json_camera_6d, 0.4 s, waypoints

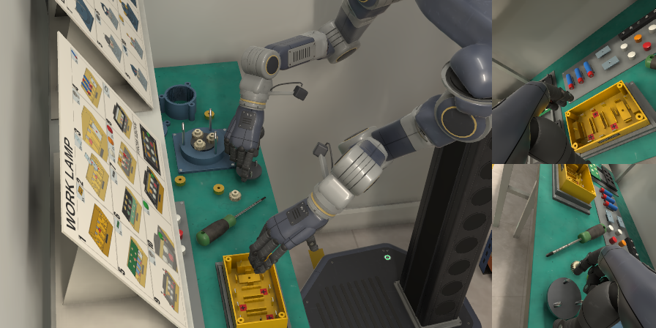R 8 1 1881, -3 71 70, -30 66 -68, 47, tips 15 4 124, 15 89 125, 6 44 74, -9 40 66, -21 39 59. L 72 167 1552, -3 71 70, 96 -17 21, 96, tips 15 12 123, 21 -106 124, 4 -106 125, -13 -107 122, -28 -104 102. Base. Camera 2146, 3 -71 -70
{"right": {"position": [0.008, 0.001, 1.881], "rotation": [0.954, 0.227, -0.196, -0.298, 0.665, -0.685], "gripper": 0.047, "thumb": [0.015, 0.004, 0.124], "index": [0.015, 0.089, 0.125], "middle": [0.006, 0.044, 0.074], "ring": [-0.009, 0.040, 0.066], "little": [-0.021, 0.039, 0.059]}, "left": {"position": [0.072, 0.167, 1.552], "rotation": [-0.267, -0.685, 0.678, 0.963, -0.168, 0.210], "gripper": 0.096, "thumb": [0.015, 0.012, 0.123], "index": [0.021, -0.106, 0.124], "middle": [0.004, -0.106, 0.125], "ring": [-0.013, -0.107, 0.122], "little": [-0.028, -0.104, 0.102]}, "base": [0.000, 0.000, 0.000]}

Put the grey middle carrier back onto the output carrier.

{"right": {"position": [0.007, 0.012, 1.891], "rotation": [0.953, 0.230, -0.198, -0.302, 0.664, -0.683], "gripper": 0.047, "thumb": [0.015, 0.004, 0.124], "index": [0.015, 0.090, 0.125], "middle": [0.007, 0.044, 0.073], "ring": [-0.010, 0.040, 0.066], "little": [-0.021, 0.039, 0.059]}, "left": {"position": [0.073, 0.167, 1.552], "rotation": [-0.267, -0.685, 0.678, 0.963, -0.168, 0.210], "gripper": 0.096, "thumb": [0.015, 0.012, 0.123], "index": [0.021, -0.106, 0.124], "middle": [0.004, -0.106, 0.125], "ring": [-0.013, -0.107, 0.122], "little": [-0.028, -0.104, 0.102]}, "base": [0.000, 0.000, 0.000]}
